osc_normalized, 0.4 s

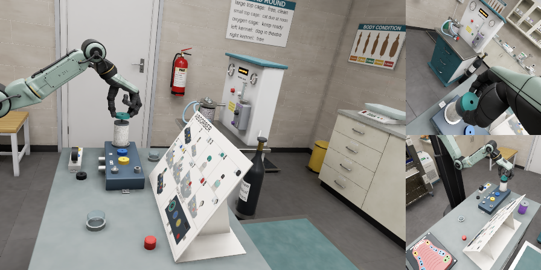R 461 443 184, 1 0 -100, 60 80 0, 47, tips 20 21 149, 31 87 150, 8 86 150, -14 52 68. Base. Camera 1038 -528 524, -23 92 -33, 95 29 15

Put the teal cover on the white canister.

[0.000, 0.001, -0.089, 0.000, 0.000, 0.000, 0.44, 0.000, 0.000, 0.000, 0.000, 0.000, 0.000, 0.000, 0.000, 0.000, 0.000, 0.000, 0.000, 0.000, 0.000, 0.000]
